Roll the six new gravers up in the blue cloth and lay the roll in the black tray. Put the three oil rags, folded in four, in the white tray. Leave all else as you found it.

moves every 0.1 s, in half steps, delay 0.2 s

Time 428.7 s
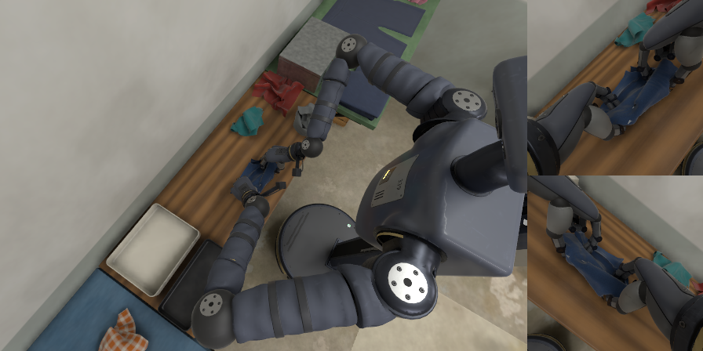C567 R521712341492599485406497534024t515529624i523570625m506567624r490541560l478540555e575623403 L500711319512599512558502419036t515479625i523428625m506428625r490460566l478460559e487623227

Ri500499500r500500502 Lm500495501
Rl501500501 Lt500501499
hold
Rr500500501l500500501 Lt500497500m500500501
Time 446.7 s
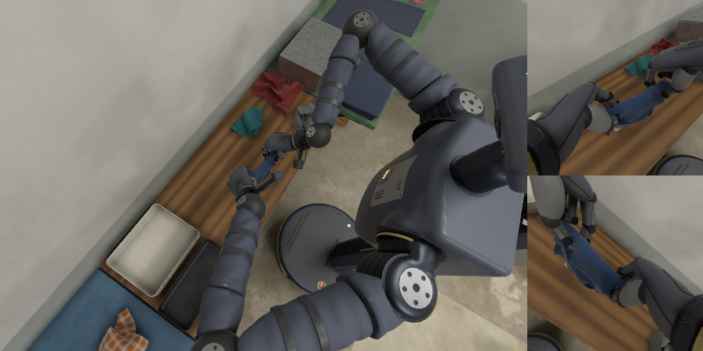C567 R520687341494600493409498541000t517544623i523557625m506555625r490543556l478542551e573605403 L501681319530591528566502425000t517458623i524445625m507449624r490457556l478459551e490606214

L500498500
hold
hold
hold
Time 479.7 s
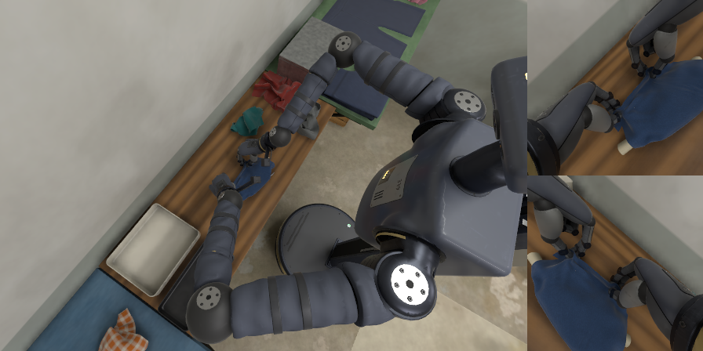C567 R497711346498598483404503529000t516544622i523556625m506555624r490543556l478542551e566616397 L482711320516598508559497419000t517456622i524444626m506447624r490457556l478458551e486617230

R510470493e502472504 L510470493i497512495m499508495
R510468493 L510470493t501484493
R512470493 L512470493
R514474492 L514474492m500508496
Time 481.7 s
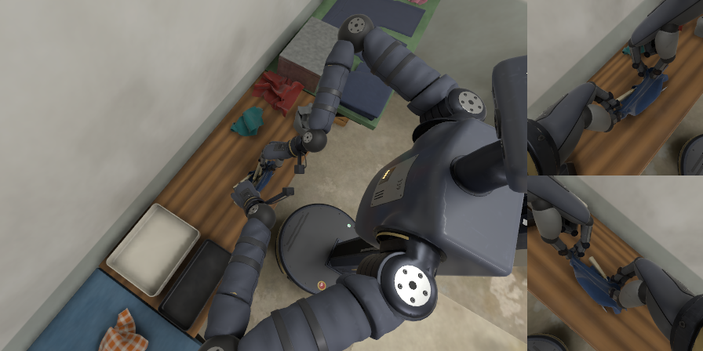C567 R518692333492598485404497529000t516544622i523556625m506555624r490543556l478542551e570607400 L503692307512598513559503419000t517455622i524443626m505447624r490457556l478458551e491613210

L504500498
hold
hold
R497496503 L496498502
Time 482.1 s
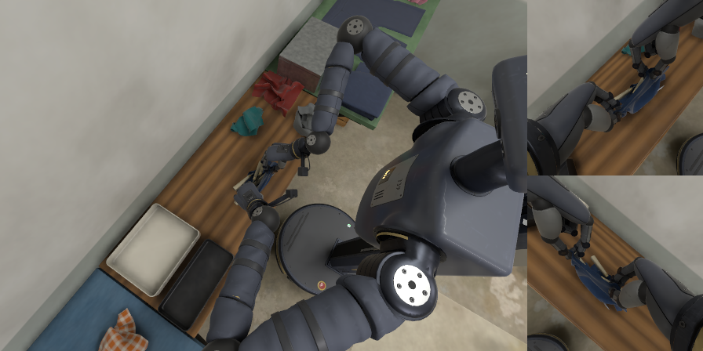C567 R519692332491598485404496529000t516544622i523556625m506555624r490543556l478542551e570608400 L504692307512598513559503419000t517455622i524443626m505447624r490457556l478458551e492614209

R493494505 L493494505
R490492507 L490492507
R488492507 L486492508
R485490511 L484490509
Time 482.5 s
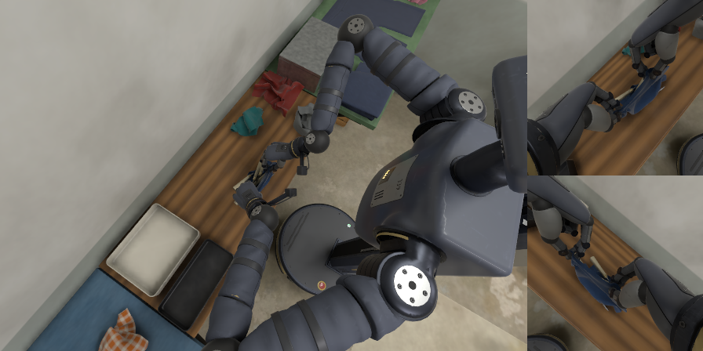C567 R518691333491598484404496529000t516544622i523556625m506555624r490543556l478542551e571607401 L503691308512598513559503419000t517455622i524443626m505447624r490457556l478458551e491613210

R483490512 L485488511
R483488512 L483488512
R483488512 L481490512501500502500e496484511
R481490511 L481490512
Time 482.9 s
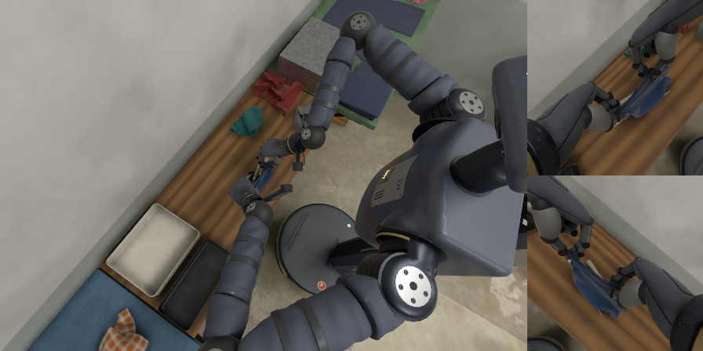C567 R514689336491598485404496529000t516544622i523556625m506555624r490543556l478542551e572605401 L499689310512598513559503419000t517455622i524443626m505447624r490457556l478458551e491611211

R479490511 L479490511
R481490511e502486499 L481490511
R481490512e502486499 L483492512
R483492512e498488496 L481492512
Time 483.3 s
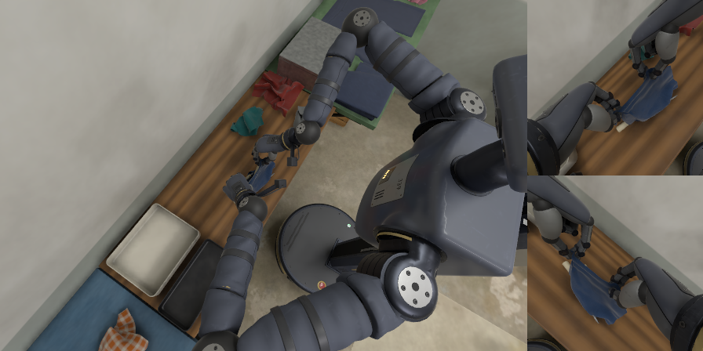C567 R510687338491598484405496529000t516544622i523556625m506555624r490543556l478542551e572602401 L495687312512598513559504419000t517455622i524443626m505447624r490457556l478458551e490608213

R483494512 L481494512
R481496512 L481496511
R480496513501500502500 L481496511502500499500
R480496513 L480494513
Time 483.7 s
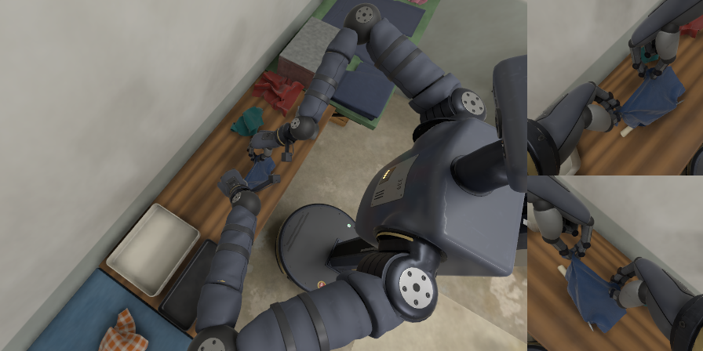C567 R506685341492598484404496529000t516544622i523556625m506555624r490543556l478542551e572600401 L491686315512598513559503419000t517455622i524443626m505447624r490457556l478458551e489606216

R480496513 L480494513501500502500
R478494514501500502500 L478496514501500502500
R480494513 L478496514503500501500
R480496513501500502500 L480496513
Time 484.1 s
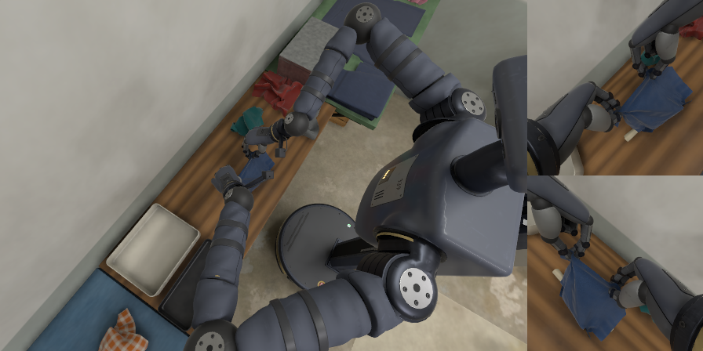C567 R501685344490598485405495529000t516544622i523556625m506555624r490543556l478542551e572600401 L486685318511598514559504419000t517455622i524443626m505447624r490457556l478458551e489605218

R480496513e495494493 L479496511501500502500
R481498511501500502500 L481498511e497490514
R483498512 L483498512503500501500
R487498510501500502500 L485496511
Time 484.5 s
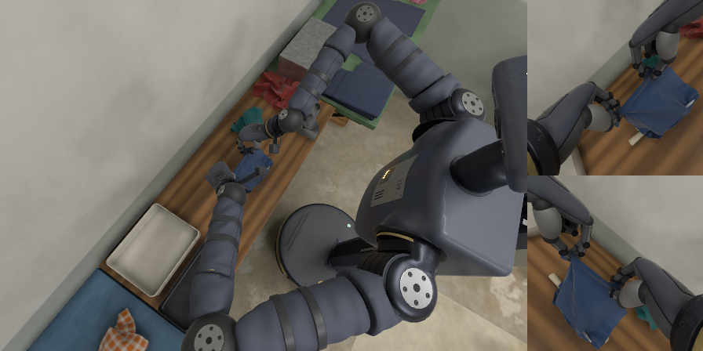C567 R496684346489598486405494529000t516544622i523556625m506555624r490543556l478542551e571599400 L481684321511598515559506419000t517455622i524443626m505447624r490457556l478458551e488604221

R488498507 L488498507
R490498507 L492498506
R493500505 L493498503
hold
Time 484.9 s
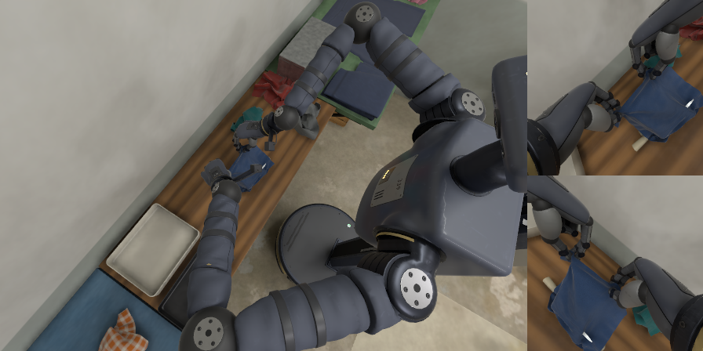C567 R493683348489598486405493529000t516544622i523556625m506555624r490543556l478542551e571599400 L478684323510598516558507419000t517455622i524443626m505447624r490457556l478458551e488603222

hold
R500498500 L500500500
hold
L501500502
R502498504 L503498503
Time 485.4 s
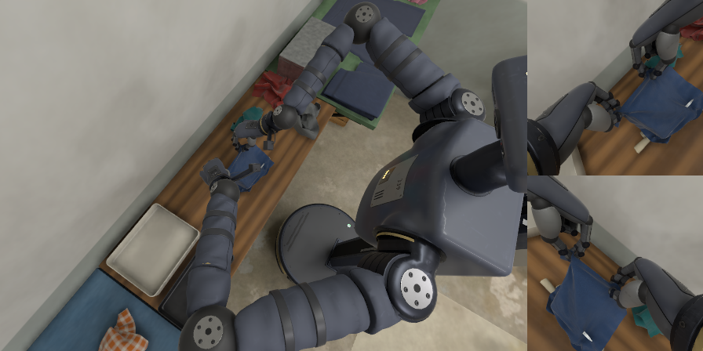C567 R493683349489598486405493529000t516544622i523556625m506555624r490543556l478542551e571599400 L478683323510598516558507419000t517455622i524443626m505447624r490457556l478458551e487603223

R505496507 L505496507
R508494509 L507494510
R508494514 L508492514
R508492514 L508492514
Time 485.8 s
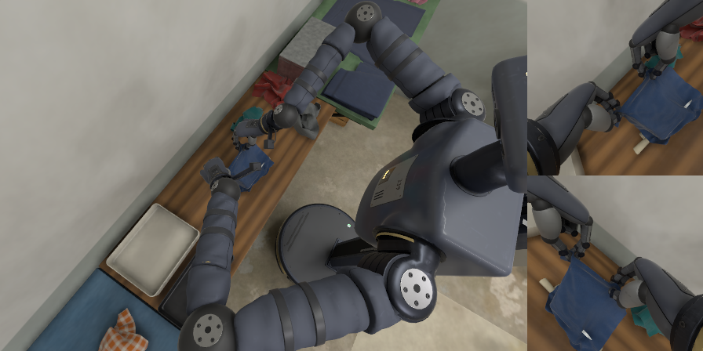C567 R494683350488598486405493529000t516544622i523556625m506555624r490543556l478542551e572598401 L479683324510598516559507419000t517455622i524443626m505447624r490457556l478458551e487603224

R510490513 L510492513
R510490513 L510490513
R508490514e515490509 L508490514
R508490514e511488504 L507488512
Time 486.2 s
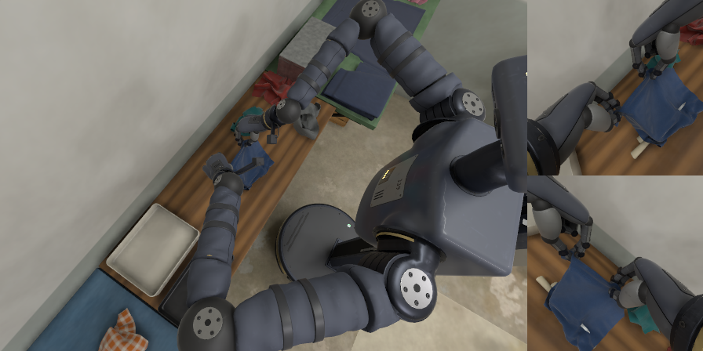C567 R496681353488598486405493529000t516544622i523556625m506555624r490543556l478542551e576597403 L481681327510598516558507419000t517455622i524443626m505447624r490457556l478458551e487602226

R507490512e511488504 L507488512
R507486510e514488507 L507488512
R507486510e514488507 L507486510
R507484512e513486505 L508484509
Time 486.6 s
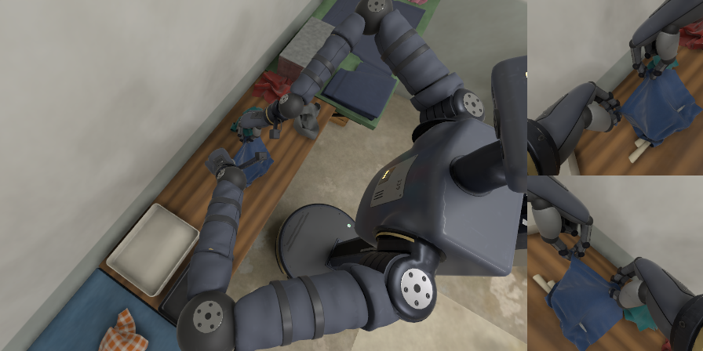C567 R497678356488598486405493529000t516544622i523556625m506555624r490543556l478542551e578594405 L482678330510598516558507419000t517455622i524443626m505447624r490457556l478458551e487601228

R509484511e512484503 L507484512
R508486509 L507486510
R506488508 L506488508
R503490507 L505490507
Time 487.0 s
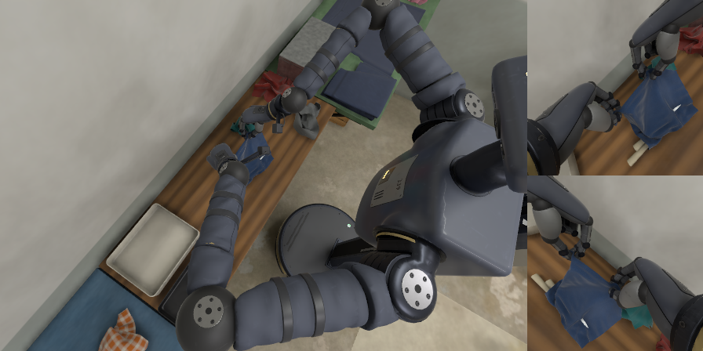C567 R499675358488598486405493529000t516544622i523556625m506555624r490543556l478542551e581591406 L484675333510598516558507419000t517455622i524443626m505447624r490457556l478458551e486599230

R502492504 L502492504
L501494502
R500498500
hold
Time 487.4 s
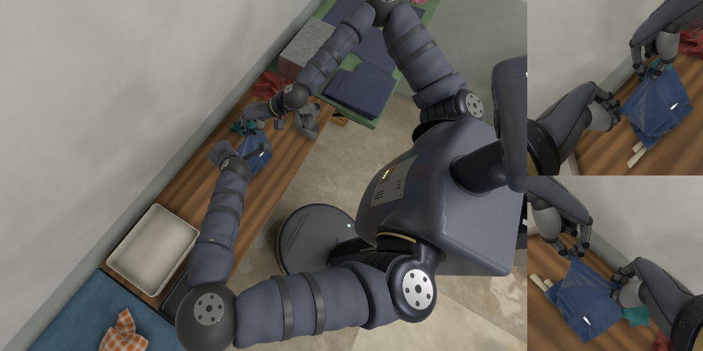C567 R499673359489598486405493529000t516544622i523556625m506555624r490543556l478542551e583590406 L484673334510598516559507419000t517455622i524443626m505447624r490457556l478458551e487598231

hold
hold
hold
hold
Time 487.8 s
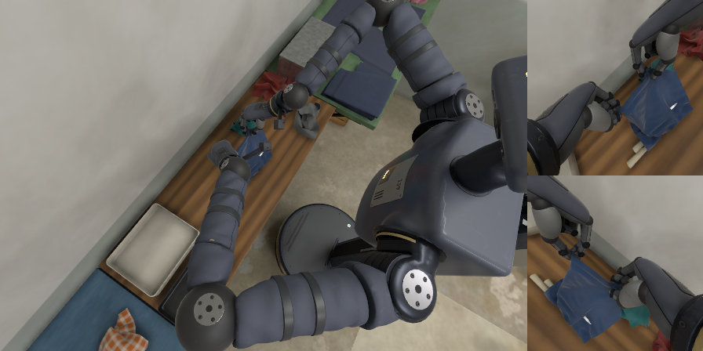C567 R499673359489598486405493529000t516544622i523556625m506555624r490543556l478542551e583590406 L484673334510598516558507419000t517455622i524443626m505447624r490457556l478458551e487598231

hold
hold
R502496504 L502498504
R503494507 L503494507
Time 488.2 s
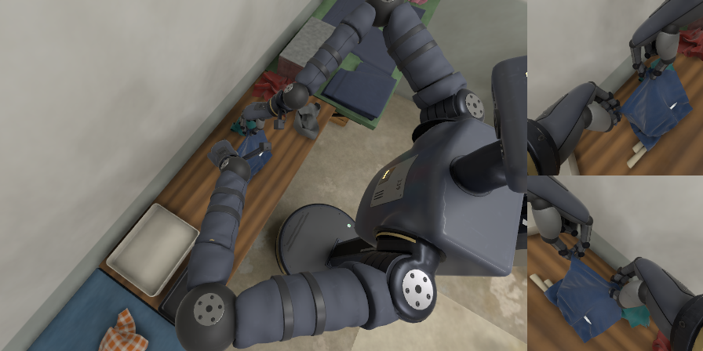C567 R499673359489598486405493529000t516544622i523556625m506555624r490543556l478542551e583590406 L484673334510598516558507419000t517455622i524443626m505447624r490457556l478458551e487598231

R504492509 L504492509e501488513
R505490511 L503490512
R506488515 L504488515
R504488515 L506488515
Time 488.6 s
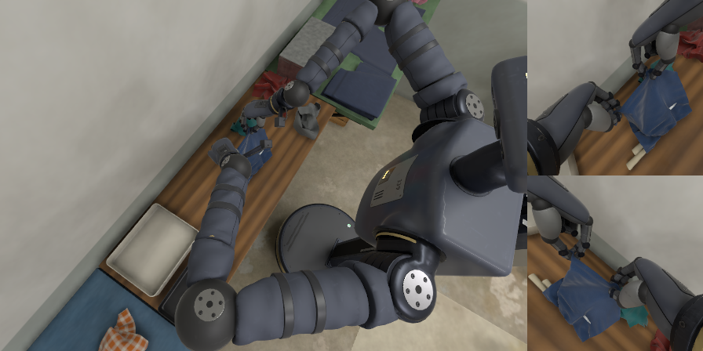C567 R500672361488598486405493529000t516544622i523556625m506555624r490543556l478542551e585589407 L485672336510598516559507419000t517455622i524443626m505447624r490457556l478458551e487597233

R504486515 L506486515
R505486517e520502511 L504486515
R506488515e518508512 L504486515
R506488515e517504510 L504488515
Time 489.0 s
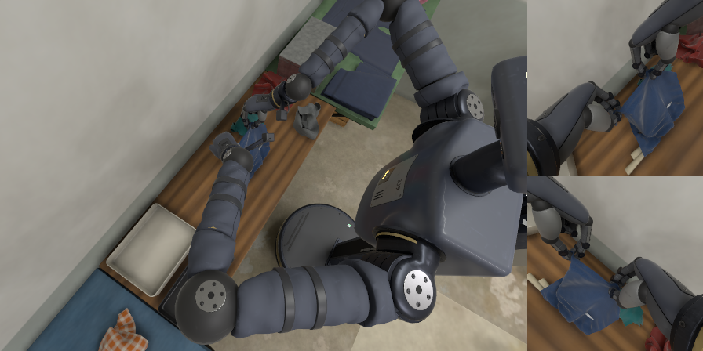C567 R501669365488598486405493529000t516544622i523556625m506555624r490543556l478542551e588588409 L486669339510598516558507419000t517455622i524443626m505447624r490457556l478458551e487595236

R504488514 L504490514
R503490512 L505492511
R502494510 L503492507
R502496506 L502494506
